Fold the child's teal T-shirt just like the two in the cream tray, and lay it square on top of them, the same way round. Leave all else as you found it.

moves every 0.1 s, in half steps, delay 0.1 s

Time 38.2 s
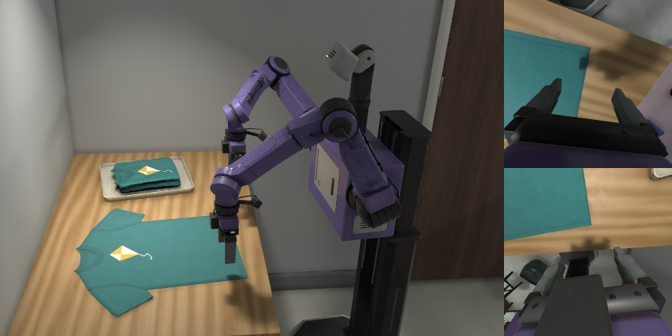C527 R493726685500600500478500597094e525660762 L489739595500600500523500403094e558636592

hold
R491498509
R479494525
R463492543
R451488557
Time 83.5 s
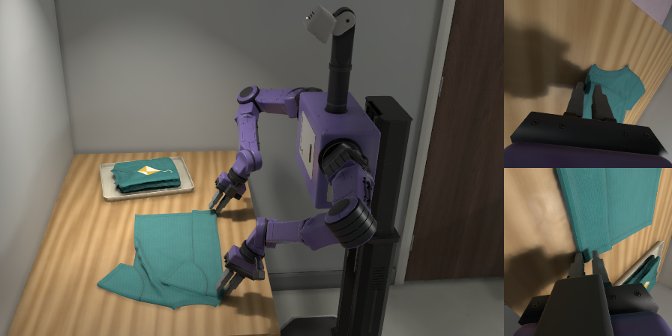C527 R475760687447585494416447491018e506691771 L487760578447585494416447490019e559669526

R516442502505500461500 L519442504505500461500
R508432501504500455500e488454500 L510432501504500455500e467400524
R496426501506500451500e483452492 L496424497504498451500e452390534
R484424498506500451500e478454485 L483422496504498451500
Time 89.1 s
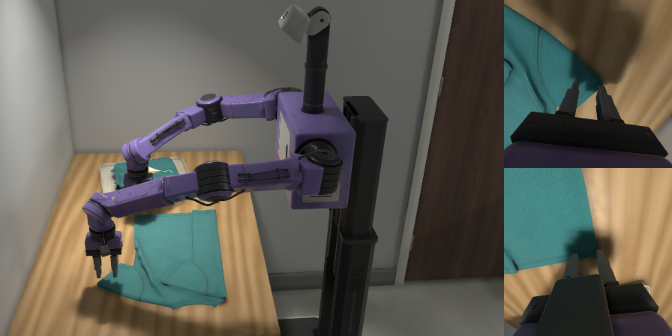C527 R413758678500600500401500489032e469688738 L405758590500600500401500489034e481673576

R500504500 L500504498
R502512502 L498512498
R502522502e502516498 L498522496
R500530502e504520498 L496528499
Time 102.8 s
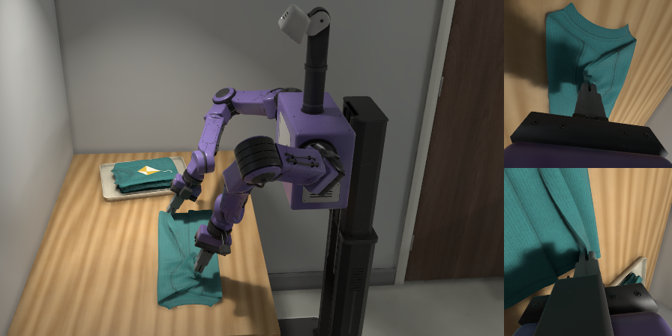C527 R437760681449586494415448490004e483690763 L468755596460591495409460490002e508641548

R467484496502500486500 L433440493501500490500
R473490497 L445460495
R482496498 L467482498501500496500
R496504501500500500500 L498512502502500500500
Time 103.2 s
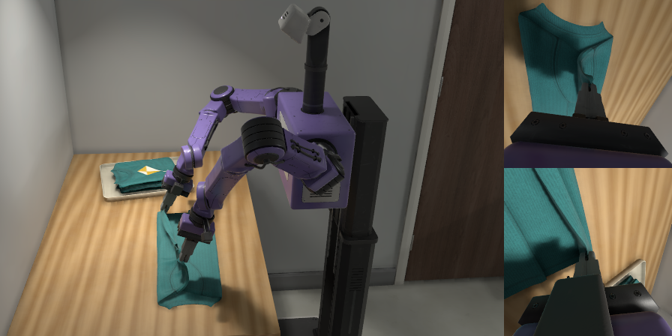C527 R432757680456590495411456490004e480688761 L457746595465594496407465490002e511632553

R508510501499500504500e507512505 L525534503501500504500
R516514500e509516507 L543550505499500506500
R518516502499500506500 L549558504499500506500
R516516502499500506500 L545556506501500506500
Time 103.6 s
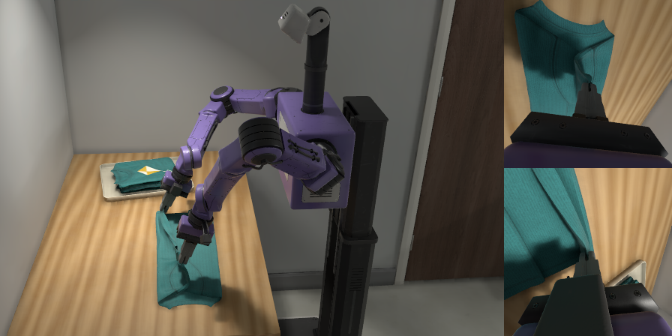C527 R432758680455589495411455490004e481689761 L459750595464593496407464490002e509634552

R514518502499500506500 L537552505501500506500
R508514501 L527542503
R506512501 L518532502
L510520501
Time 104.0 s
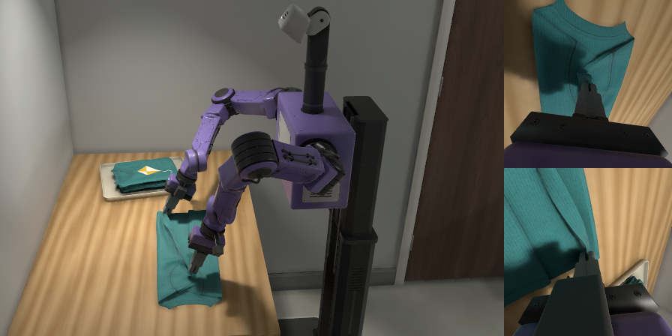C527 R434761681452588494413452490004e482691762 L465758596462592496408461490002e505642549

R502504500 L504510501
hold
hold
hold
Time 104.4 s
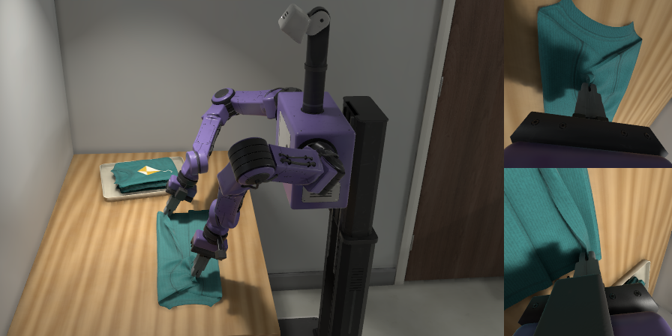C527 R435762681452588494413452490004e482691762 L466761596461592496408461490002e504644549

R502500500501500496500 L504500499500500498500
R504500501503500490500 L510500501499500496500
R506500501504500481500 L516500502499500494500
R506502501503500477500 L518500502501500494500
R508502501503500477500 L518500502501500492500
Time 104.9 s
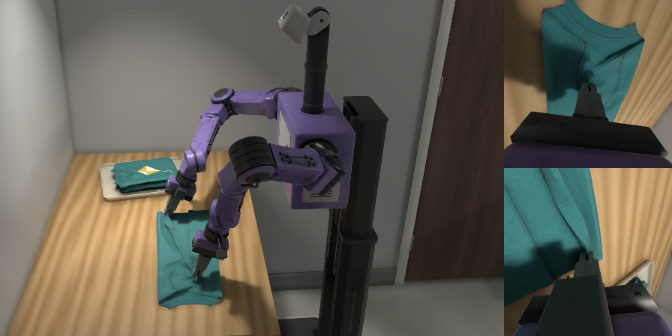C527 R435762681457590495410457490004e481690761 L468761597463593496408463490002e504644549

R506502501501500480500 L514500502501500492500
L510500501501500492500
R502500500
R502500500499500496500
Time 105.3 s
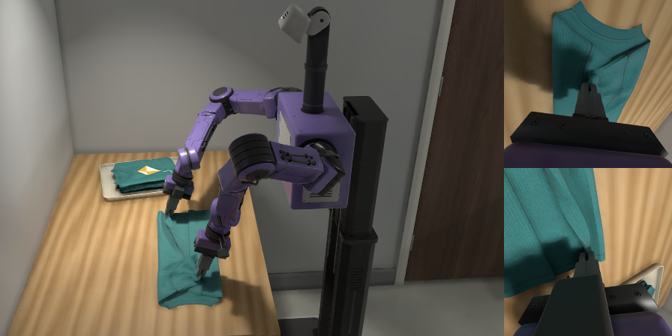C527 R436762681467594496406467489004e480689760 L470761597467594496406467490002e504642550

hold
L500500500
hold
R500500500500500500515 L500500500500500500516
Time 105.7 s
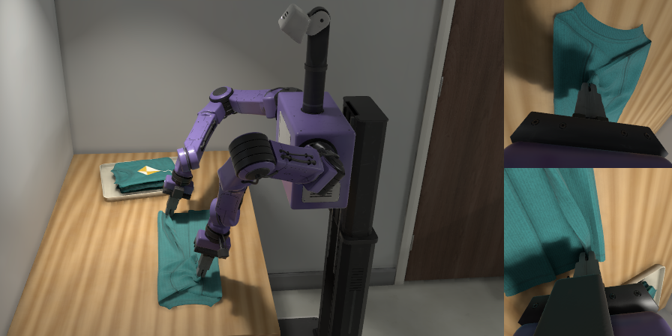C527 R436762681468595496406468489004e480689760 L470761597468595496406468490002e505642550

R500500500502500498500 L500500500500500498500
R500500500501500496500 L500500500499500496500
R502498500501500492500 L502500500501500492500
R504498501500500488500 L504500499500500488500
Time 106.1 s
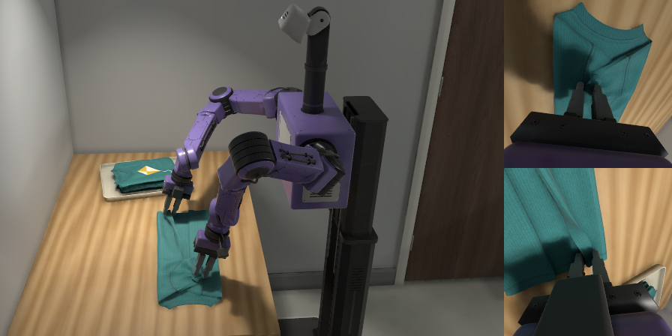C527 R436763681469595497406469489019e480689760 L470761597469595496406469490018e504642551

R510498501502500486500 L510500501502500486500
R516500502502500484500 L518500502502500482500
R525502503503500479500e498502496 L527500503503500479500
R531500504503500477500 L531500504503500477500
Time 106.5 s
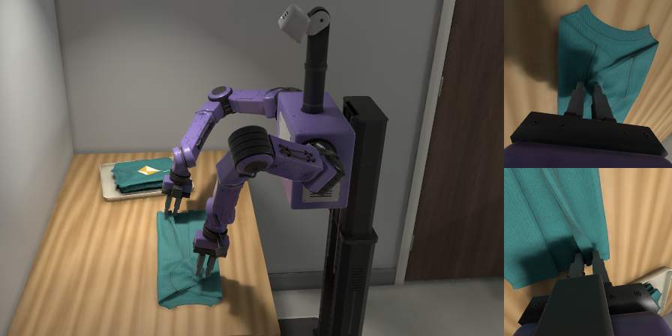C527 R438762681477597497403477489019e479688759 L472761597477597497403477489018e504639553

R537500505503500477500 L535500506503500479500
R539498505501500480500 L537500505501500480500
R539498503502500482500 L539498505502500482500
R537494503502500482500 L537496503502500482500
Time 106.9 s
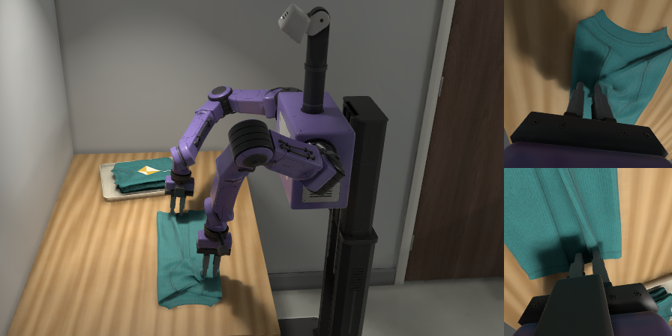C527 R444762682489599499401488489019e479688759 L477761598488599499401488489018e504637556

R533490504502500484500 L535492504502500484500
R529482502502500486500 L531484504502500486500
R525470503501500490500 L525472503500500488500
R521456503501500492500e503482508 L516458502501500492500e534480484
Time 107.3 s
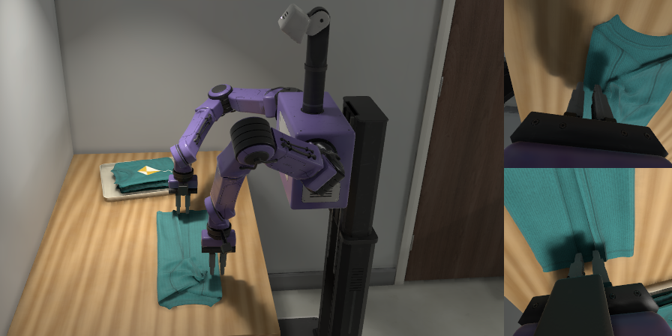C527 R449761682497600500401497489019e479686759 L483759598497600500401497489018e505635556

R514438502e503476510 L506442501e548474478
R508428501e501472508 L498430500e555472475
R504426499 L492426499e556472479
R502436500 L488436500e546478484
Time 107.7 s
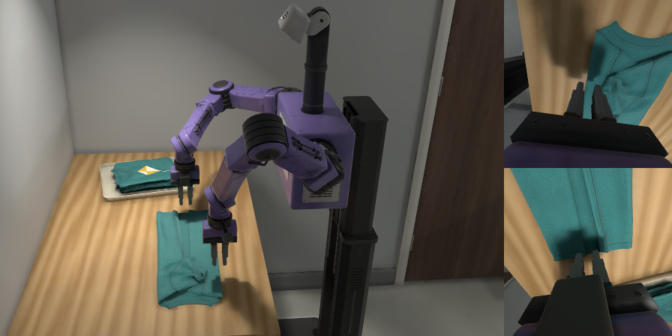C527 R451751683500600500401500489019e479682760 L484750598500600500401500489018e511631553

R502458500 L490458499
R500480500
L498494500
hold
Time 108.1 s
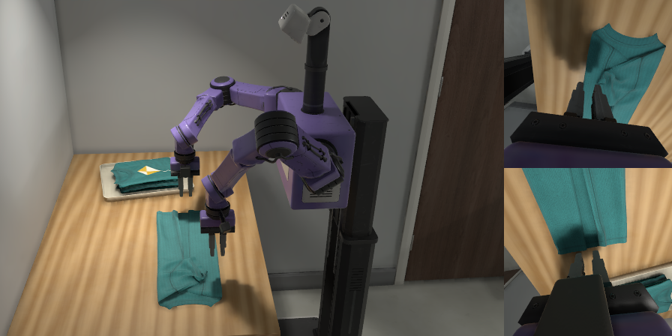C527 R451744683500600500401500489019e479679761 L482743598500600500401500489018e517628551

hold
R502500502500506500521 L493500511500506500522
R504500501500514500500 L485500524500514500500
R508500501500520500500 L477500537500520500500
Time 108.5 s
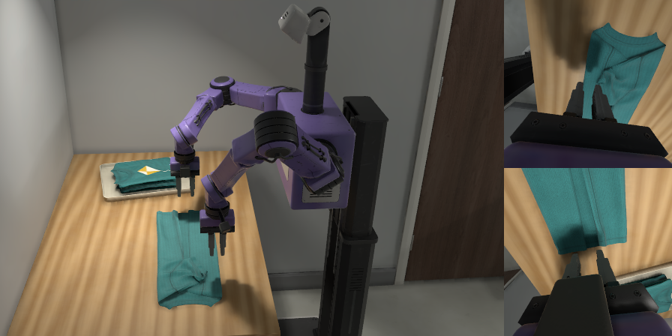C527 R451744683500600500400500490040e479679761 L482743599500600500400500491035e517628551

R508500501500524500500 L472500546500524500500
R510500501500528500500 L468500552500528500500
R510500501500532500500 L465500557500532500500
R512502500500536500500 L464502563500534500500e450520533
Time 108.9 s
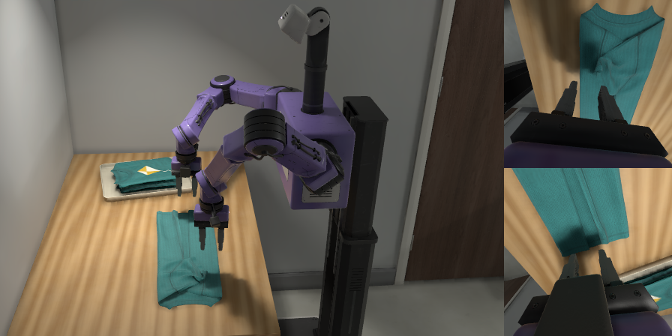C527 R453744683500600500400500504040e479678761 L477743606500600500400500504040e511629555

R512502500500536500500 L460502568502536500500
R514502500500538500500 L459504572502540500500
R514502500500540500500e502496504 L455504574502542500500
R516504502500544500500e502500502 L454504579500544500500
